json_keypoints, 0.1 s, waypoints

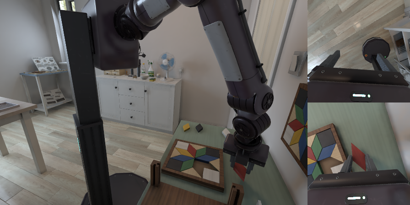R 269 -563 65, 32 11 -94, 33 -94 1, 37. L 338 365 245, 0 0 -100, 0 -100 0, 110. Base. Camera -201 -740 442, 51 79 -34, 84 -54 1
{"right": {"points": [230.8, -576.3, 178.0, 260.0, -536.4, 65.0, 279.0, -590.2, 65.3]}, "left": {"points": [338.3, 365.0, 364.6, 338.1, 299.9, 244.6, 338.1, 429.9, 244.6]}, "base": [0.0, 0.0, 0.000]}

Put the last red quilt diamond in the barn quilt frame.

{"right": {"points": [184.9, -525.8, 174.6, 208.7, -483.4, 61.8, 233.2, -529.5, 61.7]}, "left": {"points": [339.1, 364.4, 364.5, 339.1, 299.3, 244.5, 339.1, 429.3, 244.4]}}
